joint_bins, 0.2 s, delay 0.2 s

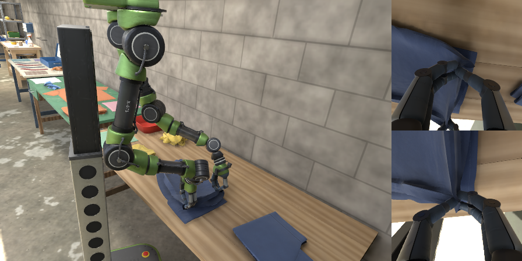R joints 2 -20 95 38 -91 66, 293 -162 65, 0 1 -100, 29 -96 -1, 0, tips 0 -6 141, 12 8 144, -12 9 144. L joints -33 17 56 33 -43 126, 491 -98 66, 0 0 -100, 36 -93 0, 0, tips 0 5 141, 12 -6 144, -12 -5 144. Torso joints 833. Base. Camera -70 -1042 850, 36 84 -39, 93 -37 7

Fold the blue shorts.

113 123 143 131 129 146 0 128 128 128 128 128 128 128 128 128 133 116 156 124 113 133 0 128 128 128 128 128 128 128 128 128 128 128 128 128
